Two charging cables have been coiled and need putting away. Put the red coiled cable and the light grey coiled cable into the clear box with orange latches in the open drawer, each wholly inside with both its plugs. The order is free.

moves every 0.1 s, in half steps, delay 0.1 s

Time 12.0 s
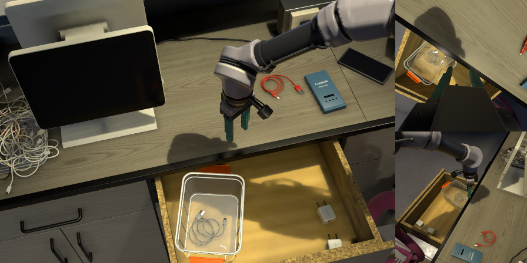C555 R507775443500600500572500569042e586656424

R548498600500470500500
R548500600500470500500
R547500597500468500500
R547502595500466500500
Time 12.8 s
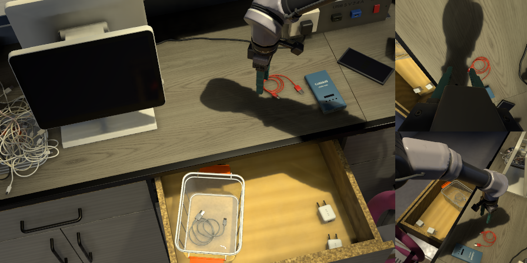C555 R526777482500600500532500595042e599657450

R537536576
R534548569
R524548550500500500500
R515538530
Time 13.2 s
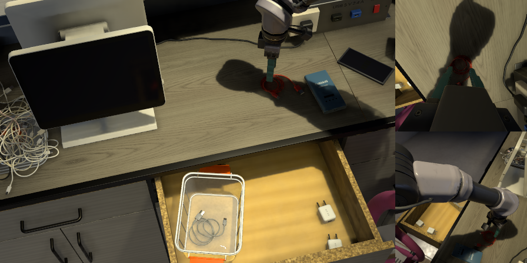C555 R533785498500600500523500597042e602664460

R507520511
hold
hold
R501496498
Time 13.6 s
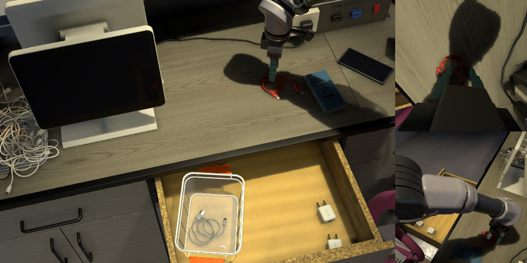C555 R535790502500600500523500597042e602668463

hold
hold
hold
R500496497
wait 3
R501500498
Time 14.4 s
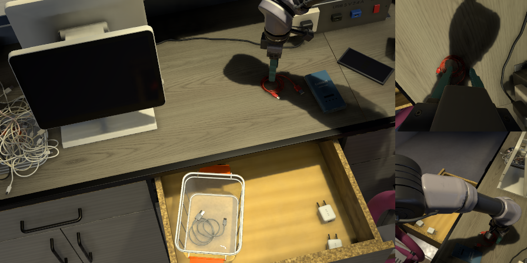C555 R535790502500600500523500597042e602668463

R500504500
R500506500
R501506498
R501508498
